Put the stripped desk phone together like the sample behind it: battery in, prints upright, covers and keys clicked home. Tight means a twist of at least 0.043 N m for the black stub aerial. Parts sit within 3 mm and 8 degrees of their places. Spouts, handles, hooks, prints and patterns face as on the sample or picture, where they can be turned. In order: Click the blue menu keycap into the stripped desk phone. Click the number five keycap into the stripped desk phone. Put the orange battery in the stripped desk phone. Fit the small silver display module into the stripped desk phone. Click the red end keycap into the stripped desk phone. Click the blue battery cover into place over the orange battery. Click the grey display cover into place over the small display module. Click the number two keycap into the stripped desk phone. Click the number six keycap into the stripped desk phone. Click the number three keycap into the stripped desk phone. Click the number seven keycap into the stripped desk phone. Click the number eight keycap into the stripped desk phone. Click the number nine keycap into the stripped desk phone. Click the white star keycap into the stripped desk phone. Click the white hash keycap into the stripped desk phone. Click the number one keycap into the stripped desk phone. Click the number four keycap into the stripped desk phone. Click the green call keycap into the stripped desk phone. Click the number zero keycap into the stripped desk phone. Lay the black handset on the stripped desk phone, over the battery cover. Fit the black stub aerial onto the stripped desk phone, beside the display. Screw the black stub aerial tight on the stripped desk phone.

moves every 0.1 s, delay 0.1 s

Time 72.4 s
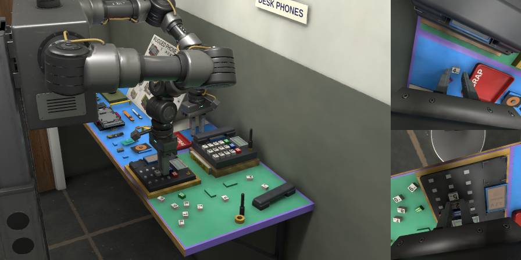C527 R476713593500600500452500588019e515613558 L503714662500600500420501439028e469607697

hold
R500501500500500500510
R500501500501500500505
hold
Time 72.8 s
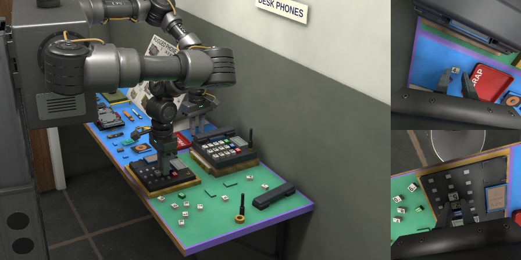C527 R476713593500600500452500588029e515613558 L503714662500600500420501439028e469607697

R500500499500500500500
R499500499
hold
R500497500
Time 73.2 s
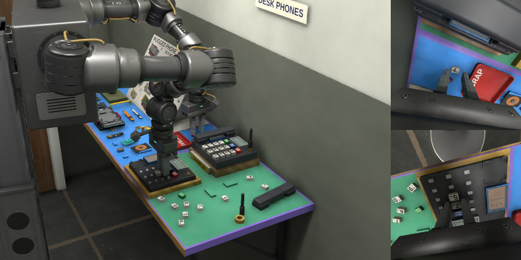C527 R476714593500600500452500588024e515613558 L503714662500600500420501439028e469607697

R500491500
R500484498500504500500
R500479494500510500500
R499480484500519500500
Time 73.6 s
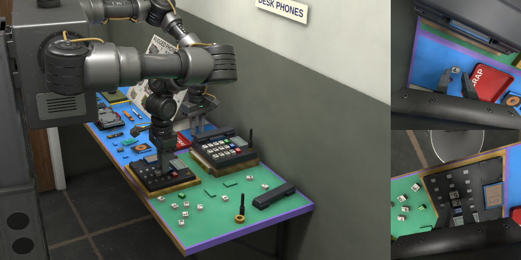C527 R476709592500600500456500590024e516611558 L503714662500600500420501439028e469607697

R499487470500528500500
R499494460500534500500
R499499457500536500500
R499504458500536500500e508506470
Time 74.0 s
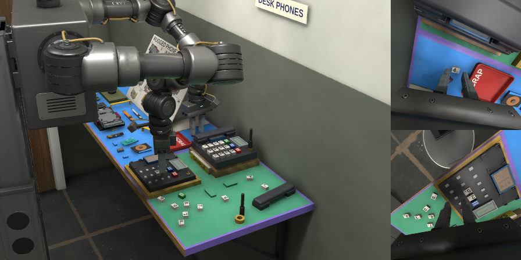C527 R476704580500600500494500600024e519608550 L503714662500600500420501439028e469607697

R498511460500536500500e507511469
R499517469500534500500e503518473
R499522482500531500500e500522482
R500520493500523500500
